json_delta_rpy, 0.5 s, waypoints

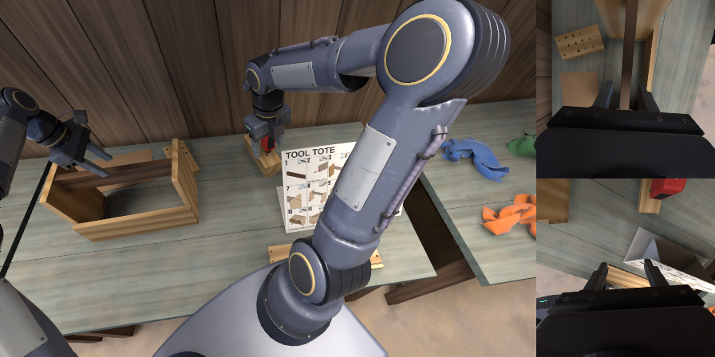R 391 -321 311, 0 0 -100, 0 -100 0, 66. L 640 57 272, -15 -31 -94, -89 45 0, 46. Base. Head -38 56. Camera 30 -44 833, 44 -34 -83, -61 -79 0

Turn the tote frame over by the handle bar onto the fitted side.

{"right": {"position": {"x": 0.0, "y": 0.1, "z": 0.0}}, "left": {"position": {"x": -10.8, "y": -21.5, "z": -63.6}, "rotation": {"roll": 0.3, "pitch": 0.5, "yaw": 0.5}}, "base": {"forward": 0.0, "left": -0.1, "turn_left": 0.0}, "head": {"pan": 0.1, "tilt": 0.0}}
